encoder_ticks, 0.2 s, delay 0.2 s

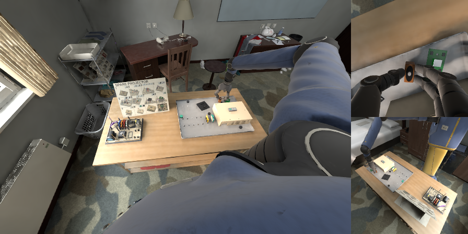R joints 91 68 -124 72 -57 9 -130, 684 -793 843, 0 0 -100, -68 -74 0, 19, tips 0 -21 176, 15 20 178, -15 20 178. Torso joints 841. Base. Head -26 53. Camera 124 -43 1648, 54 -26 -80, -43 -90 0
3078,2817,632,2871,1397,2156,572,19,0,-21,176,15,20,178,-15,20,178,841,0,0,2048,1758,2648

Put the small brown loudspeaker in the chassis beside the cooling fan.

3141,2841,636,2936,1340,2129,587,4,0,-9,171,15,11,175,-15,9,174,843,0,0,2048,1758,2648
